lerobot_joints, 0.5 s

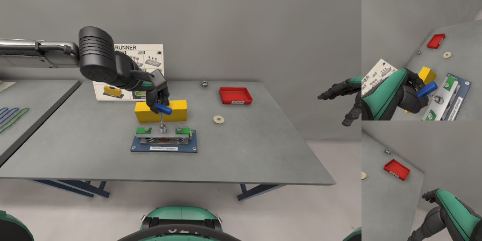R joints -5 62 41 116 64 -88 13, 427 -479 1021, 1 0 -100, 99 -14 1, 96, tips 15 -12 123, 21 106 124, 4 106 125, -13 107 122, -28 104 102. L joints 129 55 -112 131 75 -57 57, 431 80 1012, 0 -1 -100, -90 45 0, 21, tips 16 -31 123, 21 -65 125, 4 -67 125, -12 -68 122, -27 -70 109. Torso joints 240. Base. Camera 138 2 1288, 65 2 -76, 2 -100 0
{"right_j1.pos": -4.6, "right_j2.pos": 62.2, "right_j3.pos": 40.8, "right_j4.pos": 116.0, "right_j5.pos": 63.9, "right_j6.pos": -88.3, "right_j7.pos": 13.4, "right_grip.pos": 100, "right_thumb_x.pos": 15.0, "right_thumb_y.pos": -12.1, "right_thumb_z.pos": 123.0, "right_index_x.pos": 21.1, "right_index_y.pos": 105.7, "right_index_z.pos": 124.2, "right_middle_x.pos": 4.0, "right_middle_y.pos": 106.4, "right_middle_z.pos": 125.3, "right_ring_x.pos": -12.5, "right_ring_y.pos": 106.8, "right_ring_z.pos": 121.6, "right_little_x.pos": -28.2, "right_little_y.pos": 104.4, "right_little_z.pos": 102.2, "left_j1.pos": 128.5, "left_j2.pos": 54.5, "left_j3.pos": -112.3, "left_j4.pos": 131.5, "left_j5.pos": 74.8, "left_j6.pos": -57.4, "left_j7.pos": 57.3, "left_grip.pos": 21, "left_thumb_x.pos": 15.6, "left_thumb_y.pos": -30.8, "left_thumb_z.pos": 123.4, "left_index_x.pos": 21.0, "left_index_y.pos": -65.4, "left_index_z.pos": 124.8, "left_middle_x.pos": 4.0, "left_middle_y.pos": -67.3, "left_middle_z.pos": 124.8, "left_ring_x.pos": -12.1, "left_ring_y.pos": -67.6, "left_ring_z.pos": 121.5, "left_little_x.pos": -27.1, "left_little_y.pos": -69.9, "left_little_z.pos": 109.4, "t1.pos": 240.1, "forward.pos": 0.0, "left.pos": 0.0, "turn_left.pos": 0.0}

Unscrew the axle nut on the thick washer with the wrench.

{"right_j1.pos": -4.6, "right_j2.pos": 62.2, "right_j3.pos": 40.8, "right_j4.pos": 116.0, "right_j5.pos": 63.9, "right_j6.pos": -88.3, "right_j7.pos": 13.4, "right_grip.pos": 100, "right_thumb_x.pos": 14.9, "right_thumb_y.pos": -12.0, "right_thumb_z.pos": 123.1, "right_index_x.pos": 21.1, "right_index_y.pos": 105.6, "right_index_z.pos": 124.2, "right_middle_x.pos": 3.9, "right_middle_y.pos": 106.3, "right_middle_z.pos": 125.3, "right_ring_x.pos": -12.6, "right_ring_y.pos": 106.7, "right_ring_z.pos": 121.6, "right_little_x.pos": -28.2, "right_little_y.pos": 104.3, "right_little_z.pos": 102.2, "left_j1.pos": 128.5, "left_j2.pos": 54.5, "left_j3.pos": -112.3, "left_j4.pos": 131.5, "left_j5.pos": 74.8, "left_j6.pos": -57.3, "left_j7.pos": 57.3, "left_grip.pos": 23, "left_thumb_x.pos": 14.8, "left_thumb_y.pos": -26.6, "left_thumb_z.pos": 124.2, "left_index_x.pos": 21.0, "left_index_y.pos": -66.6, "left_index_z.pos": 125.2, "left_middle_x.pos": 4.0, "left_middle_y.pos": -59.3, "left_middle_z.pos": 125.6, "left_ring_x.pos": -12.1, "left_ring_y.pos": -60.5, "left_ring_z.pos": 121.6, "left_little_x.pos": -27.1, "left_little_y.pos": -62.7, "left_little_z.pos": 109.5, "t1.pos": 240.1, "forward.pos": 0.0, "left.pos": -0.1, "turn_left.pos": 0.0}
